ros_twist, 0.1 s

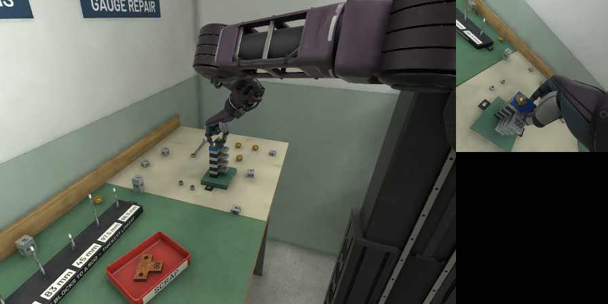R -277 -537 983, 0 0 -100, 1 -100 0, 12, tips 13 21 105, 12 55 106, 6 38 53, -8 35 47, -18 35 43. Base. Camera 413 -270 1344, -84 -28 -47, -32 95 2

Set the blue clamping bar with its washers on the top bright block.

twist: {linear: {x: 0.000, y: 0.000, z: 0.000}, angular: {x: 0.00, y: 0.00, z: 0.00}}
gripper: {position: 0.015}
thumb: {thumb_x: 0.000, thumb_y: -0.023, thumb_z: 0.001}
index: {index_x: 0.000, index_y: 0.021, index_z: 0.000}
middle: {middle_x: 0.000, middle_y: 0.000, middle_z: 0.000}
ring: {ring_x: 0.000, ring_y: 0.000, ring_z: 0.000}
little: {little_x: 0.000, little_y: 0.000, little_z: 0.000}
cmd_vel: {linear: {x: 0.000, y: 0.000}, angular: {z: 0.00}}
